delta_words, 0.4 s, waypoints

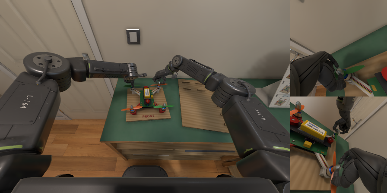R 98 470 516, 0 100 -1, -94 0 33, 12, tips 14 22 91, 14 57 92, 6 36 62, -8 34 55, -18 33 50. L -95 471 501, 1 100 -1, 37 -1 -93, 12, tips 14 -22 90, 15 -57 91, 6 -36 61, -8 -34 54, -18 -33 48. Base. Head 0 50. Camera 563, 0 77 64, 100 0 0

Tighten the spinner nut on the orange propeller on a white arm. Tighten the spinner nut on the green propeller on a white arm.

R tipaway 0t500500500i500500500m500500500r500500500l500500500 L right 2 near 2 ccw 29 tipleft 1 open 1t500499500i500501500m500500501r500500501l500500502 B500500500
